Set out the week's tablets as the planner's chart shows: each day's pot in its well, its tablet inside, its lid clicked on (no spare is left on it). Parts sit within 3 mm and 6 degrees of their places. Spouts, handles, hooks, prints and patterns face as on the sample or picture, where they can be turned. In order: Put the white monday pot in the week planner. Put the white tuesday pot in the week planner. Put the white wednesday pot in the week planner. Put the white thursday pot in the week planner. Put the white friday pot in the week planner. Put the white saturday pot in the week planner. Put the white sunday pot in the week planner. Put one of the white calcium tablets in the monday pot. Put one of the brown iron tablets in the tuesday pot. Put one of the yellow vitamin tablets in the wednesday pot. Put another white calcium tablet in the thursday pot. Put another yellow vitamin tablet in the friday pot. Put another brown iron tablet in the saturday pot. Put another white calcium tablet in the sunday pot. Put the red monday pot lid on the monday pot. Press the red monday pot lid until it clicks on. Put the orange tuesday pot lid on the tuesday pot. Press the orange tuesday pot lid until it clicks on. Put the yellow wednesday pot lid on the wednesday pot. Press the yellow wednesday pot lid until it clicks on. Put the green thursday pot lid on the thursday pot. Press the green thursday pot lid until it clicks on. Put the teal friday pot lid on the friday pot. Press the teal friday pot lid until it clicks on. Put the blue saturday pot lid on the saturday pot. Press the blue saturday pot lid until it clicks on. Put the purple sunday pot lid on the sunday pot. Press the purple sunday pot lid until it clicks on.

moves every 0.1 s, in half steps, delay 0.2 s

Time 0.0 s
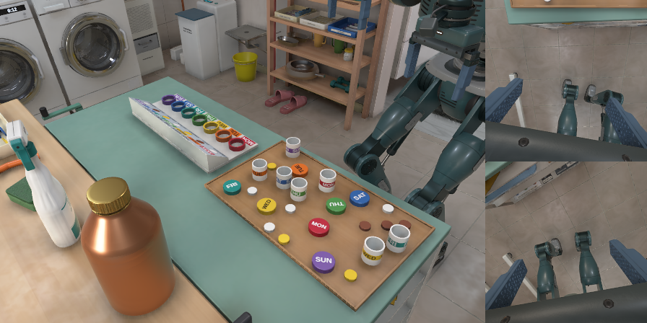C538 R562582501500600500454500589110e553540574 L592593426501600500454500589110e662550401

hold
B503500504
B510501513
B519503527
B529505540
B537507552
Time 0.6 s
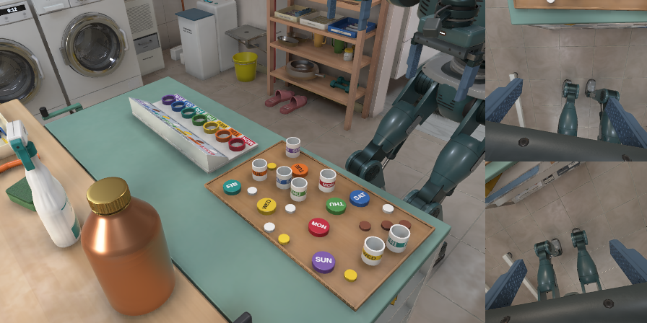C538 R561582498500600500452500587110e551540572 L592593423501600500452500588110e662550401

B544508561
B549509569
B553510574
B555511577
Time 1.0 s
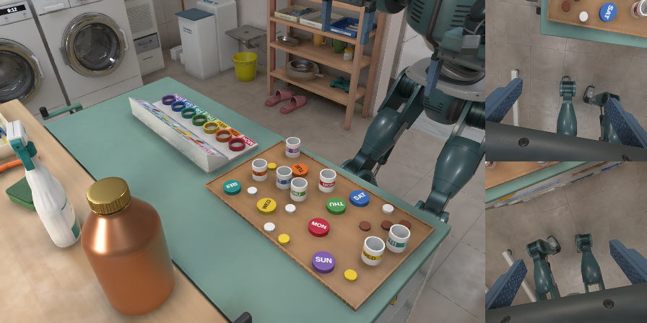C538 R554582467500600500436500577110e530540536 L599593399501600500436500577110e672550390

B555511577
B552511575
B548510569
B544509562
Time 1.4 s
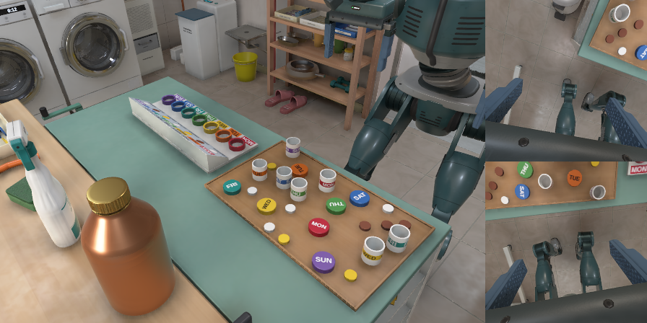C538 R553583428500600500421500561110e515540491 L612593372500600501421500561110e686550380

B537507552
B529505541
B520503528
B510501515
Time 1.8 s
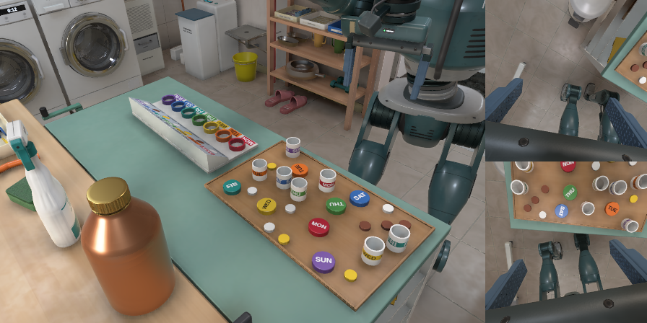C538 R558583401500600500412500547110e510540457 L625594356500600501412500548110e697550375

hold
hold
hold
hold
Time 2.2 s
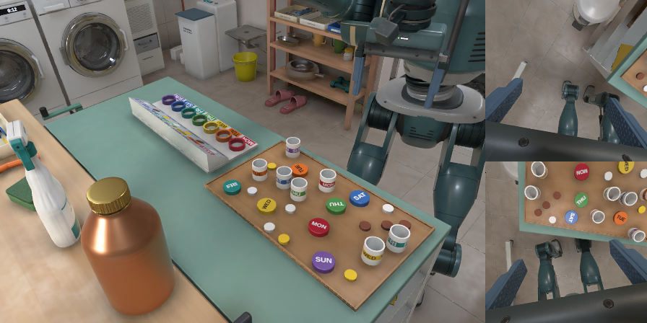C538 R559582398500600500411500545110e510540452 L628593354500600501411500545110e699550375

hold
hold
R500512500500500500460
R496530501500502500460
R483554507500510500460
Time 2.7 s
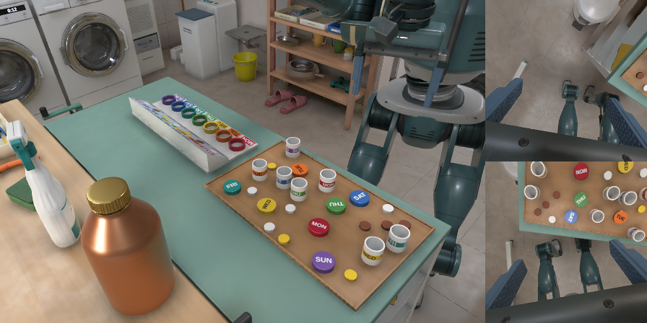C538 R559582398500600500411500545110e510540452 L628593354500600501411500545110e699550375

R467572517500520500460
R440588528500536498461
R416598539500552500500e444544570
R403604547500560500500e446544582
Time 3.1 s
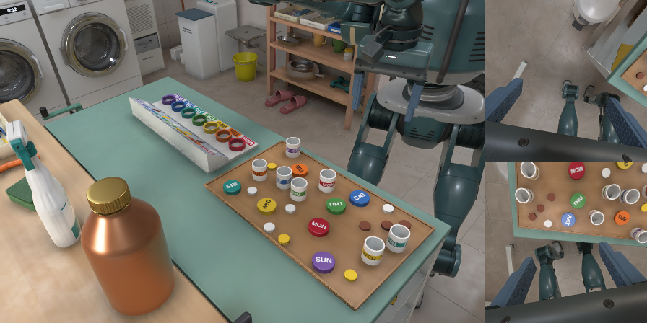C538 R554595400500600500416500554075e503548457 L628593354500600501411500545110e699550375

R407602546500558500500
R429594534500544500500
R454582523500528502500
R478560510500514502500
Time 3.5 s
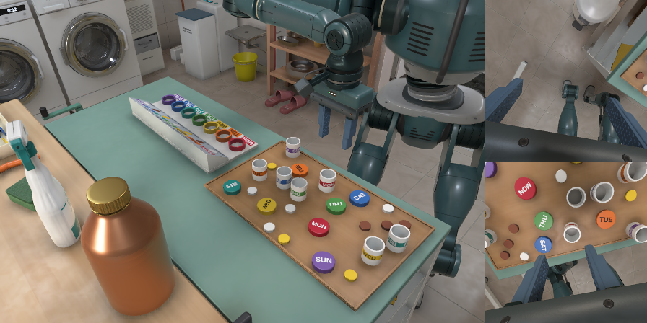C538 R537614409500600500441500581050e495555470 L628593354500600501411500545110e699550375

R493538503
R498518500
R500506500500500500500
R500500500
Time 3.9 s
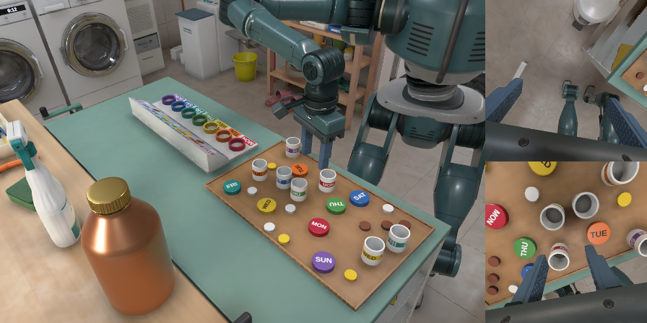C538 R531628412500600500453500588050e493562474 L628593354500600501411500545110e699550375

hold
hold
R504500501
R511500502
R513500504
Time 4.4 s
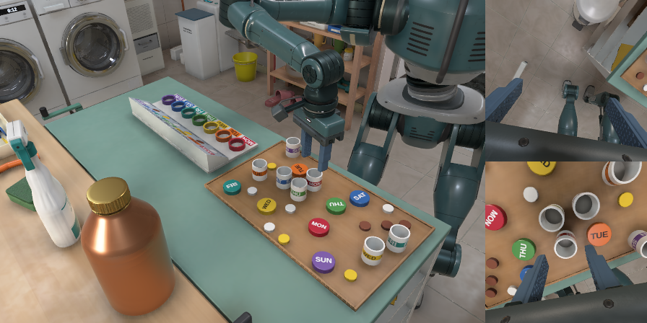C538 R531628412500600500453500588050e492562474 L628593354500600501411500545110e699550375

R511500504
R507500503
hold
hold
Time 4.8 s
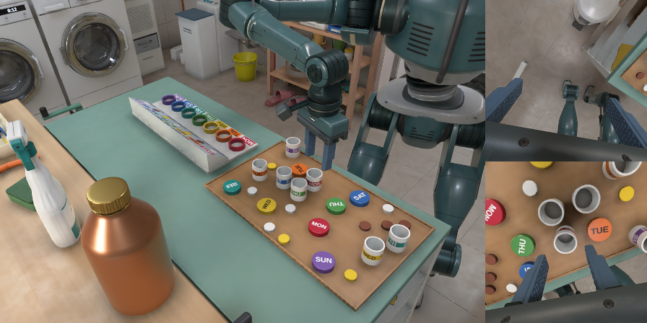C538 R533629413500600500453500588050e493562474 L628593354500600501411500545110e699550375

R498508498
R493516497
R491522498
R493520497
R496512499
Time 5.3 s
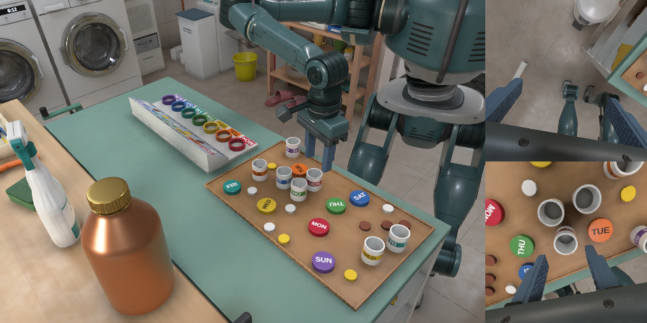C538 R533630412500600500453500588050e493563473 L628593354500600501411500545110e699550375

hold
hold
R500500500
R500502500
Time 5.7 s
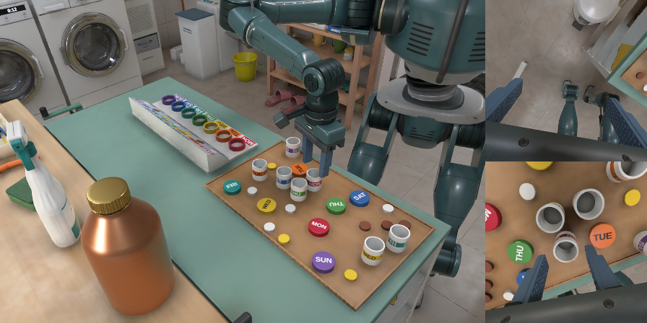C538 R532633412500600500453500588050e493564473 L628593354500600501411500545110e699550375

R500512498
R500524498
R500530500
R500532500
R500524500
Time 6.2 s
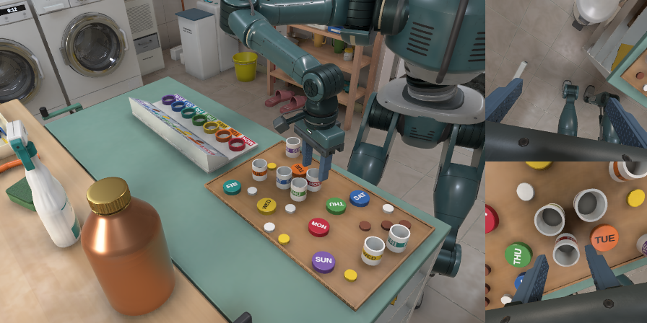C538 R532637412500600500453500588050e493566473 L628593354500600501411500545110e699550375

R500516498e501500496
hold
R500502500
hold
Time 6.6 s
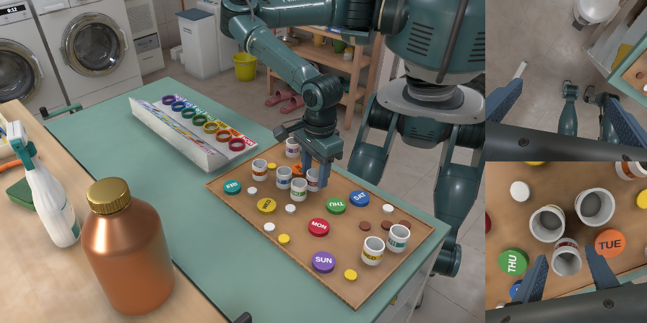C538 R532641412500600500453500588050e493567472 L628593354500600501411500545110e699550375

R500500502500500500483
R500500500
R500502500
hold
hold
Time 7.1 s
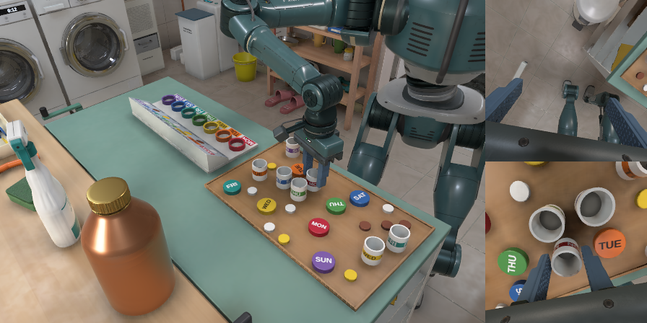C538 R532641412500600500453500588036e493567472 L628593354500600501411500545110e699550375

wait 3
R500490500
R500478500
R498460500
R494450503
R481446516500498500500
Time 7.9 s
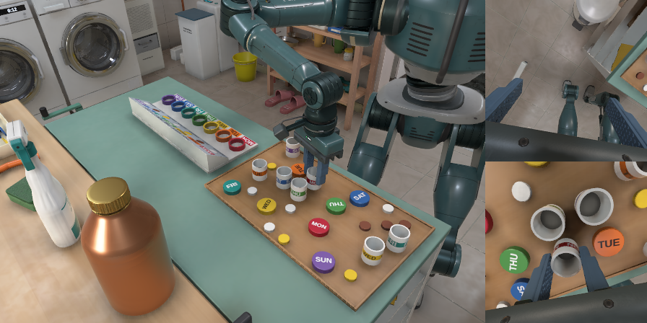C538 R532638412500600500453500588035e493565473 L628593354500600501411500545110e699550375

R463450532500496500500
R435464555500494500500
R413478576500490500500
R399492589500488502500e494514627
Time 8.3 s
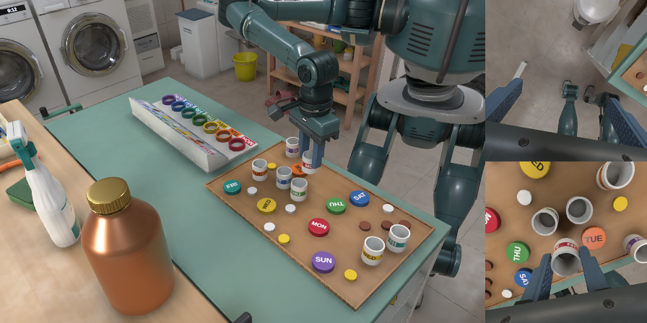C538 R528628415500600500451500587035e491562479 L628593354500600501411500545110e699550375

R396502593500488502500
R394510594502488502500
R395512591502490502500
R408510581502490502500
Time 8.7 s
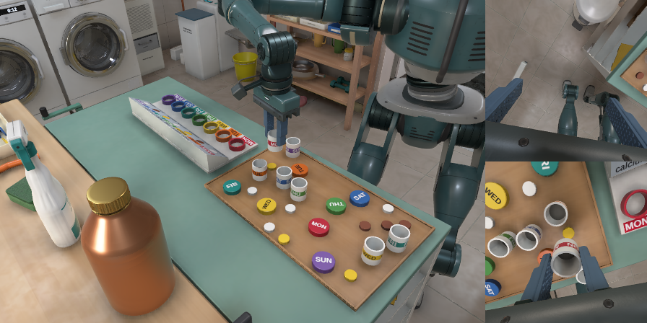C538 R509626432500600499445501583035e490566505 L628593354500600501411500545110e699550375

R427510567502492502500
R453508542
R476506521500498500500
R491502506500498500500
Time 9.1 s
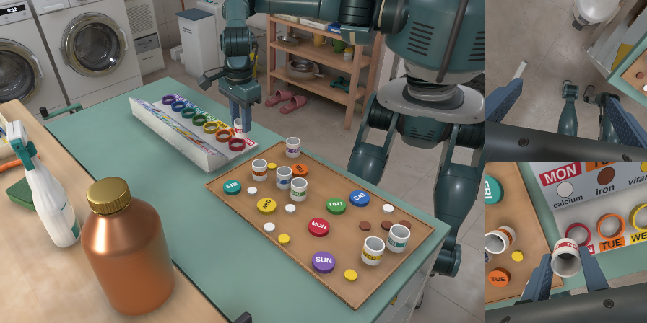C538 R490628450500600500439501579035e495571524 L628593354500600501411500545110e699550375

hold
hold
R500500500
R500502500
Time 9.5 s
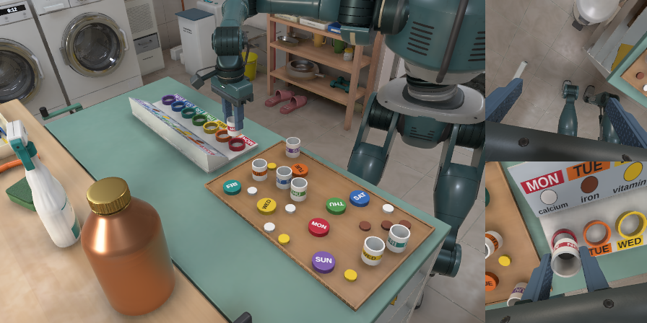C538 R487629452500600500438500578035e496572526 L628593354500600501411500545110e699550375

R504512499
R506522499
R506530499
R506532499
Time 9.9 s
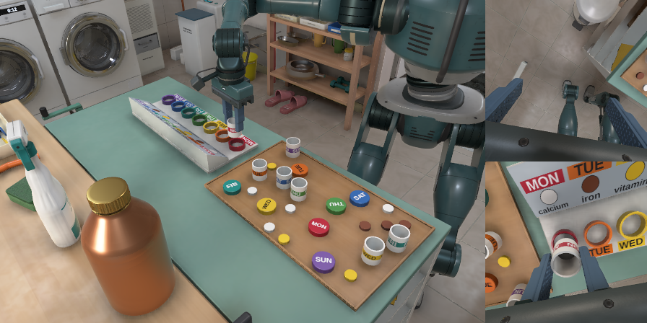C538 R487631452500600500438500578035e496572526 L628593354500600501411500545110e699550375

R504528499
R502520500
R500516500
R500516500
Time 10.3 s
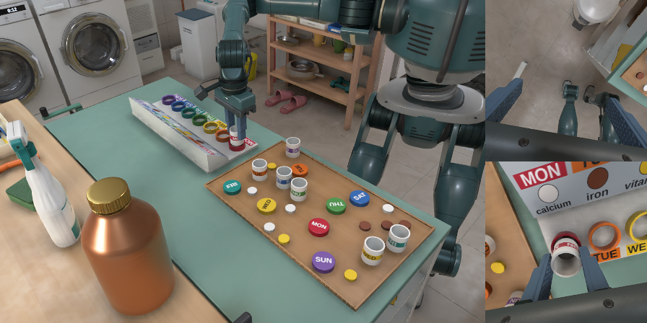C538 R488637452500600500438500578035e496572526 L628593354500600501411500545110e699550375

R500514500
R500510500
hold
hold
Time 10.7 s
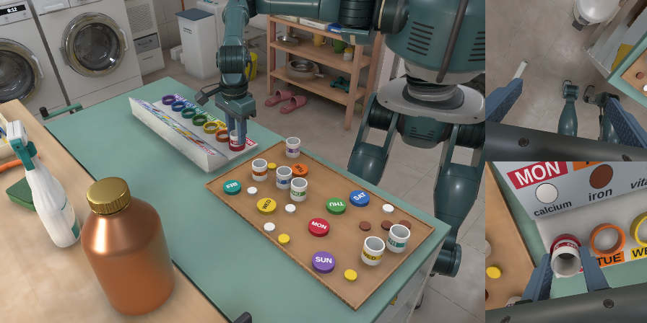C538 R488639452500600500438500578035e495572525 L628593354500600501411500545110e699550375

R500502500500498500508
hold
hold
hold
R500490500
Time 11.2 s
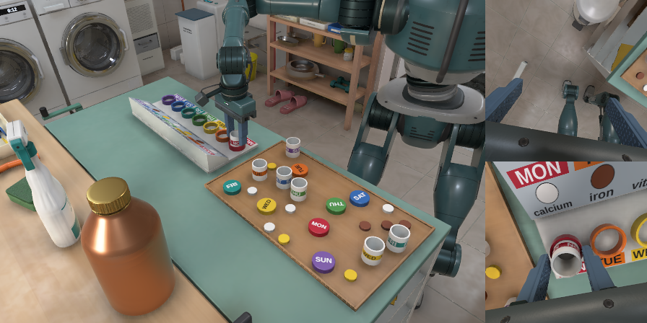C538 R488640452500600500437500578043e495572525 L628593354500600501411500545110e699550375

R500476500
R501462496500504500500
R502456491500506500500
R512464475500516500507
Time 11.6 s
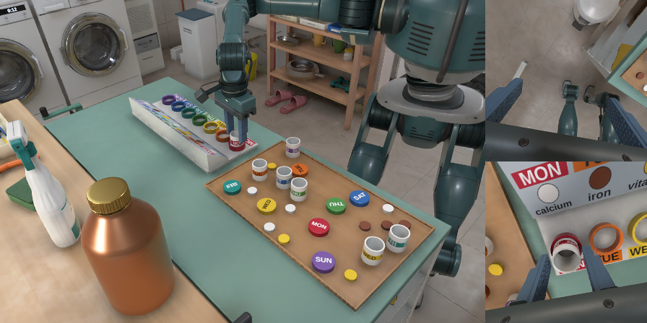C538 R488635452500600500438500578043e496572526 L628593354500600501411500545110e699550375

R525482448500534500500
R538498423500550500500
R547506403500564500500e474474399 Le500502500
R546508401498566500500e481472392
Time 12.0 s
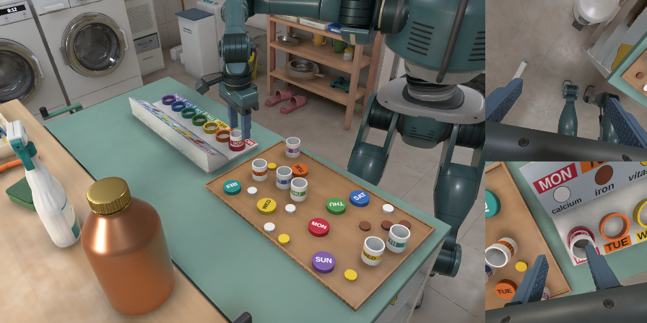C538 R493631442500600500457500590050e492570516 L628593354500600501411500545110e699550375

R540508413498560500500
R533510439498544498500
R519506464498526498500
R507502484
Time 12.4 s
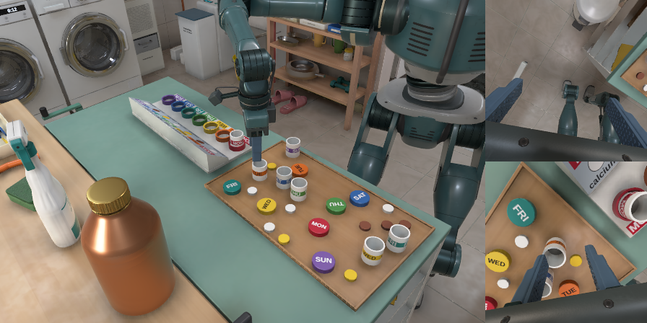C538 R501632424500600500497500600050e489566497 L628593354500600501411500545110e699550375

R501502496500504500500
hold
R500500500
hold
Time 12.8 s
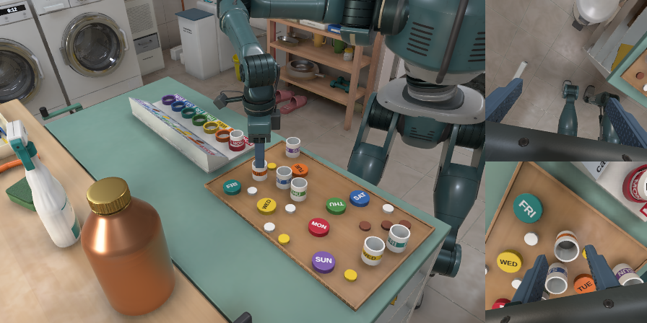C538 R502633422500600500503500600050e489565494 L628593354500600501411500545110e699550375

hold
R500512500
R498524502
R498532502
R498530500
R500524500
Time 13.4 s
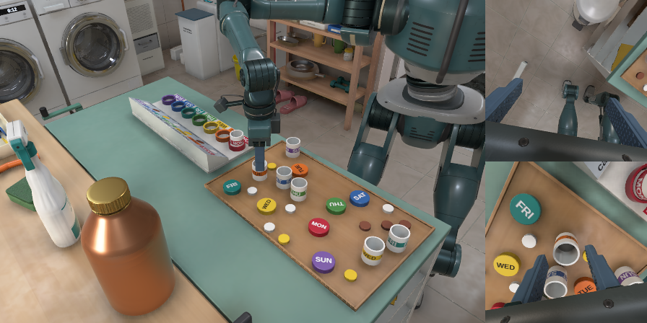C538 R502636422500600500503500600050e489566494 L628593354500600501411500545110e699550375

R500516500
hold
hold
R500500498500500500483
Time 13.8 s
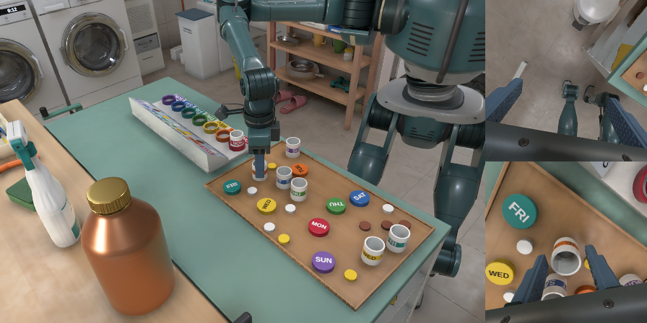C538 R502641423500600500503500600050e489568494 L628593354500600501411500545110e699550375

hold
hold
hold
hold
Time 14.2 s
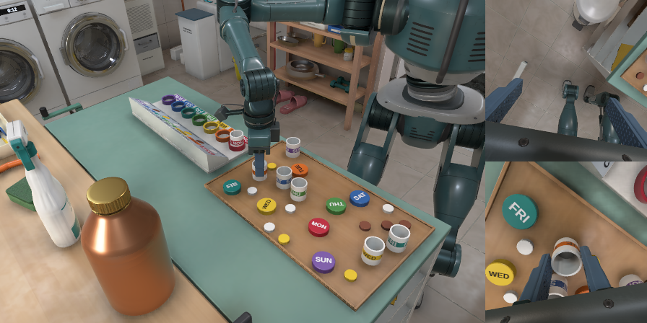C538 R502641422500600500503500600035e489568493 L628593354500600501411500545110e699550375

hold
R497482505500496500500
R491460516500492500500
R477438539500484500500
R461430564500472500500
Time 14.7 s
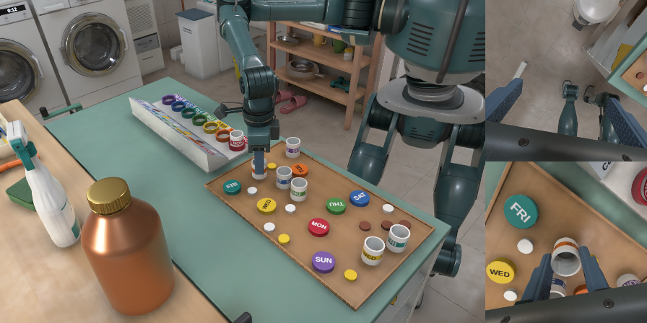C538 R501638423500600500501500600035e489568494 L628593354500600501411500545110e699550375

R444438592500460500500
R434458612502452500500
R431482617502450500500
R434502612502452500500
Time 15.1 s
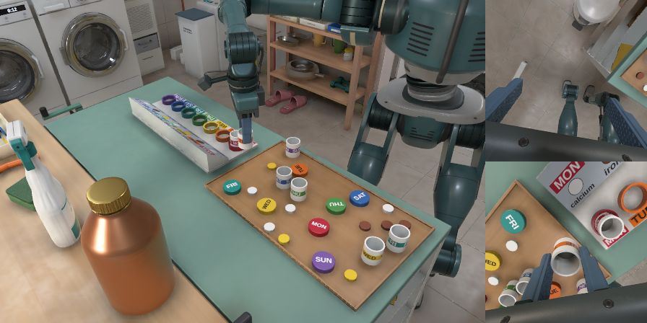C538 R492625438500600499478501598035e491567510 L628593354500600501411500545110e699550375

R446516592502460502500
R460522569502470502500
R477520537502482502500
R491516516
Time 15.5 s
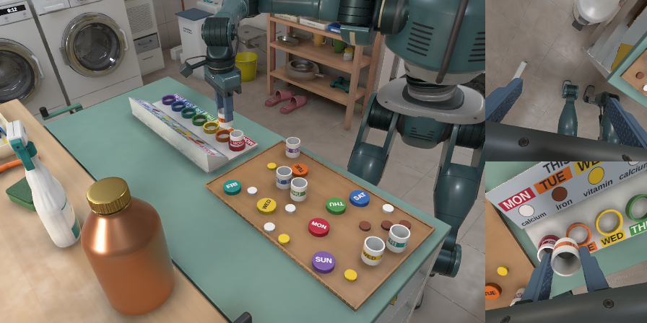C538 R480626459500600499449501586035e498573531 L628593354500600501411500545110e699550375

hold
hold
hold
R500512500
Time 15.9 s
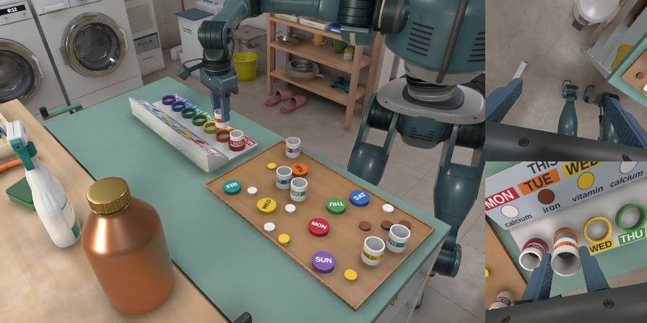C538 R478629463500600500444500583035e500574534 L628593354500600501411500545110e699550375

R502524500
R502532500
R502532500
R502526500
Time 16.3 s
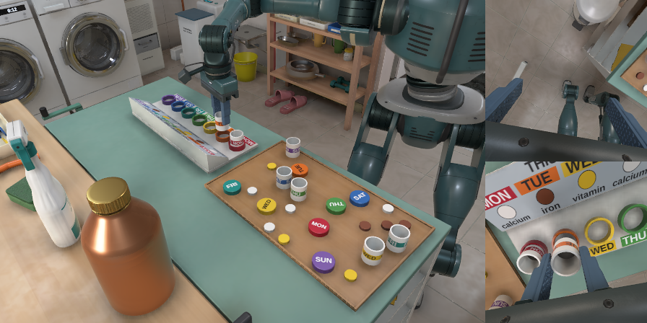C538 R479632463500600500444500583035e500574534 L628593354500600501411500545110e699550375

R500520498
R500518500
R500516500
R500512500
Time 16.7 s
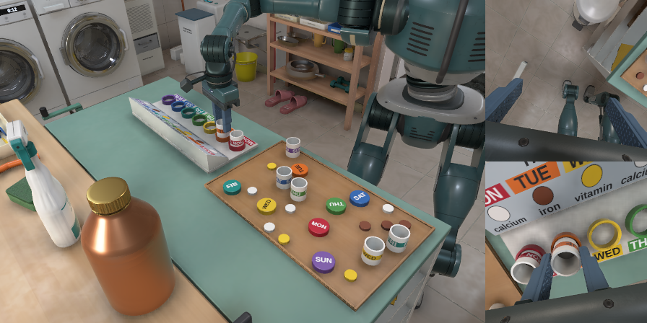C538 R479637463500600500444500583035e500574534 L628593354500600501411500545110e699550375

R500508500
R500504500
hold
hold
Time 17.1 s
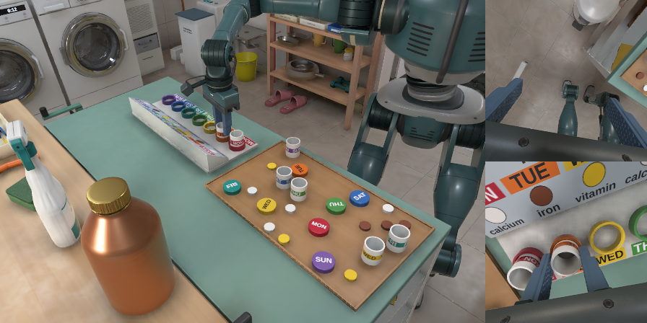C538 R479639463500600500444500583035e500574534 L628593354500600501411500545110e699550375

R500502500500500498508
hold
R500502500500500500500
hold
R500492500e502506502
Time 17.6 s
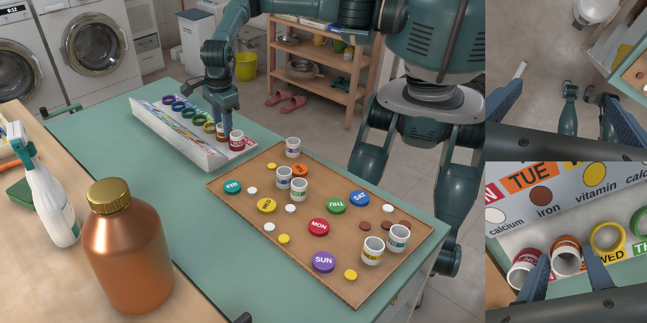C538 R479640463500600500444500583043e500574533 L628593354500600501411500545110e699550375

R500476500e505508503
R502462498
R505454493
R518462478502500500507
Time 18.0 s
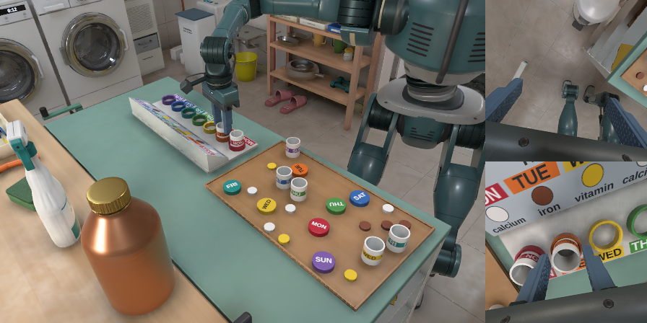C538 R479637463500600500444500583043e500575534 L628593354500600501411500545110e699550375

R534478453500500500500
R553494425
R569500403
R580500389
